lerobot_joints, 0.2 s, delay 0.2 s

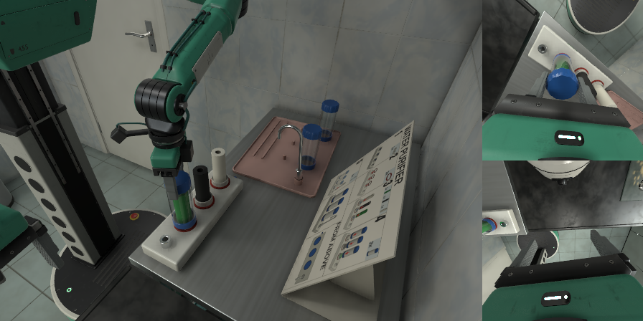R joints 32 73 -42 115 -107 88 -144, 465 -434 1065, 0 0 -100, 0 -100 0, 110. L joints 78 3 -107 89 79 -72 -70, 481 -101 978, -2 0 -100, -35 94 1, 58. Torso joints 833. Base. Camera 798 -483 1429, -30 72 -63, 93 38 -1
{"right_j1.pos": 31.8, "right_j2.pos": 73.3, "right_j3.pos": -41.6, "right_j4.pos": 115.2, "right_j5.pos": -106.6, "right_j6.pos": 88.3, "right_j7.pos": -144.5, "right_grip.pos": 100, "left_j1.pos": 78.2, "left_j2.pos": 3.3, "left_j3.pos": -107.4, "left_j4.pos": 89.4, "left_j5.pos": 78.9, "left_j6.pos": -72.0, "left_j7.pos": -70.3, "left_grip.pos": 53, "t1.pos": 833.1, "forward.pos": 0.0, "left.pos": 0.0, "turn_left.pos": 0.0}

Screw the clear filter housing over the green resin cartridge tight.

{"right_j1.pos": 31.9, "right_j2.pos": 73.2, "right_j3.pos": -41.6, "right_j4.pos": 115.1, "right_j5.pos": -106.5, "right_j6.pos": 88.4, "right_j7.pos": -144.6, "right_grip.pos": 100, "left_j1.pos": 80.8, "left_j2.pos": 2.9, "left_j3.pos": -110.2, "left_j4.pos": 89.3, "left_j5.pos": 81.3, "left_j6.pos": -69.2, "left_j7.pos": -122.2, "left_grip.pos": 44, "t1.pos": 831.9, "forward.pos": 0.1, "left.pos": 0.0, "turn_left.pos": 0.0}
